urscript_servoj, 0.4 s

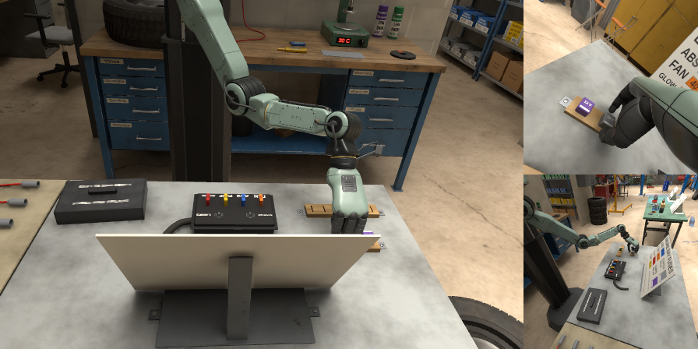R joints -48 38 65 -24 -75 41, 617 495 42, 0 0 -100, 99 13 0, 25, tips 19 26 149, 20 87 150, 8 53 89, -13 49 79. Torso joints 662. Camera 1318 279 665, -83 0 -56, -5 100 7
servoj([-0.8333, 0.6639, 1.1389, -0.4148, -1.3042, 0.7147])
rq_move(200)
set_thumb([0.019, 0.026, 0.149])
set_index([0.020, 0.087, 0.150])
set_middle([0.008, 0.053, 0.089])
set_ring([-0.013, 0.049, 0.079])
set_torso([0.662])

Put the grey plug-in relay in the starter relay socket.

servoj([-0.8337, 0.6626, 1.1394, -0.4154, -1.3024, 0.7164])
rq_move(215)
set_thumb([0.019, 0.031, 0.149])
set_index([0.020, 0.084, 0.150])
